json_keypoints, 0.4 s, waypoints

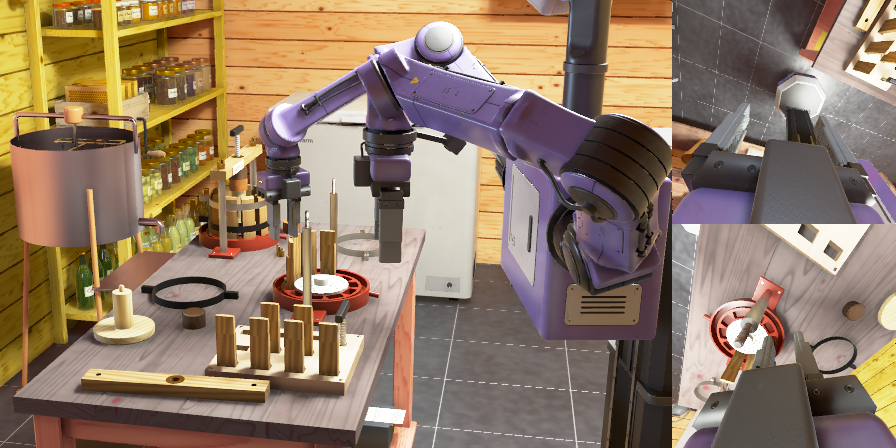R 523 -349 180, 0 -1 -100, 89 46 0, 30. L 360 221 341, 0 0 -100, 0 -100 0, 94. Base. Camera 446 1388 712, -1 -96 -28, -100 1 0
{"right": {"points": [522.5, -347.6, 300.4, 501.0, -360.7, 180.5, 545.1, -337.7, 180.4]}, "left": {"points": [359.8, 220.8, 461.3, 359.9, 163.9, 341.3, 359.9, 277.9, 341.4]}, "base": [0.0, 0.0, 0.000]}

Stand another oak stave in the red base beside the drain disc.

{"right": {"points": [533.6, -200.3, 285.3, 522.2, -221.9, 165.2, 546.6, -178.6, 165.4]}, "left": {"points": [360.2, 220.9, 461.2, 360.2, 163.8, 341.2, 360.2, 277.8, 341.2]}}
